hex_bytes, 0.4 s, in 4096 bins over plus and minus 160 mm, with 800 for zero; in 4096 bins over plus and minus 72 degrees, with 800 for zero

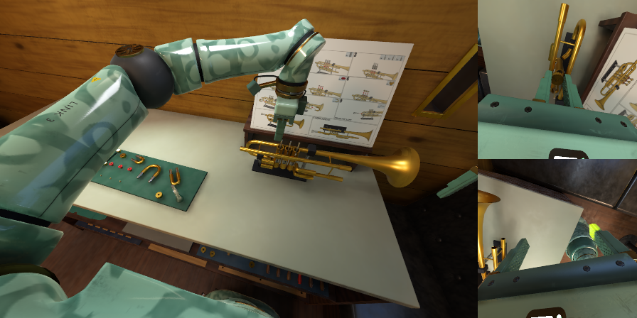R 423 284 110, 0 100 -1, 26 -1 -97, 110. L 116 307 374, -1 100 -1, 26 1 97, 21. Base. Head 15 48. Camera 524, 0 74 67, 100 0 0

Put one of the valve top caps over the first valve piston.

80480180280080080000075F82A811800800800E66800800800800800
